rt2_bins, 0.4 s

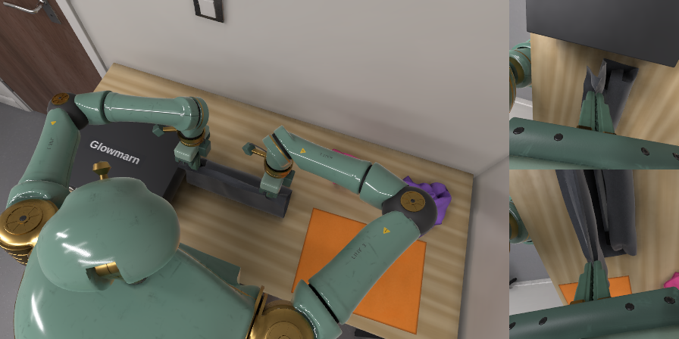R 392 -121 965, -16 0 -99, 99 0 -16, 2. L 392 107 966, -17 0 -99, 99 -1 -17, 2. Base. Camera 61 -181 1838, 39 13 -91, 36 -93 2

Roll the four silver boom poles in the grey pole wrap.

0 129 128 128 128 129 128 243 129 128 128 128 128 128 255 128 128 128
